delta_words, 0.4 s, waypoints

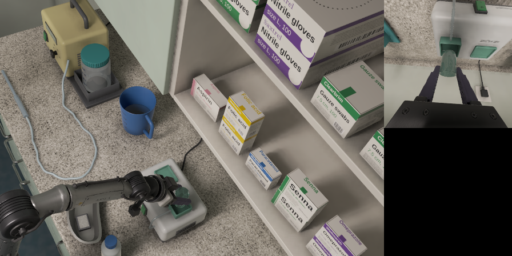R 122 1180 614, 55 76 33, -51 0 86, 40. Camera 1365, 10 81 58, 99 -13 0

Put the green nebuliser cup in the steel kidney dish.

R up 17 close 10
